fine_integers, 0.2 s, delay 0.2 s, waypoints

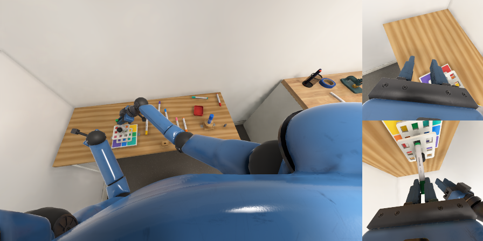R 574 249 213, 10 76 -64, -99 13 0, 15. L 514 424 187, 45 54 -71, 76 -65 0, 42. Base. Camera 95 -18 872, 50 -14 -86, -27 -96 0
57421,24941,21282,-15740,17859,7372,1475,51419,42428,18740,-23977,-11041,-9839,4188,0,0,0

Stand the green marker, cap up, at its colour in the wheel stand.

57447,24844,17756,-15865,17917,7327,24,51475,42392,18773,-24026,-11097,-9806,4188,1,1,0
